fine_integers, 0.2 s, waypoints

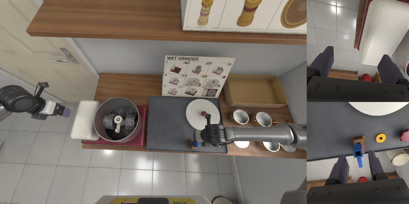R 268 -256 994, 0 0 -100, -3 -100 0, 43. L 370 459 1132, 0 0 -100, -5 -100 0, 94. Base. Head 0 69. Camera 216 0 1672, 36 0 -93, 0 -100 0
26808,-25647,99430,-31398,494,78,4279,37037,45931,113156,31386,-734,-3,9374,0,0,0,4,11999

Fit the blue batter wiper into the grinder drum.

26838,-25678,99490,-31421,505,63,4280,37045,45933,113164,31390,-736,-5,9374,6,5,0,6,11999
